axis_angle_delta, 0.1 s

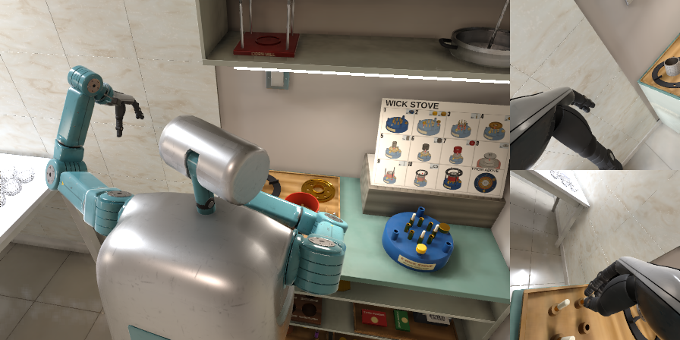R 370 123 63, 0 0 -100, 62 79 0, 0, tips 15 38 124, 24 54 126, 6 53 126. L 432 449 357, 0 0 -100, -100 0 0, 96, tips 15 12 123, 21 -106 124, 4 -106 125. Base. Camera -368 -271 940, 74 26 -62, 32 -95 -2

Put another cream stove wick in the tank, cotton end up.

right position: 0.0 0.0 0.2; thumb: 0.0 0.4 -0.1; index: -0.1 -0.2 -0.1; middle: 0.0 -0.1 0.0
left position: 0.0 0.0 0.0
base: 0.0 0.0 0.0
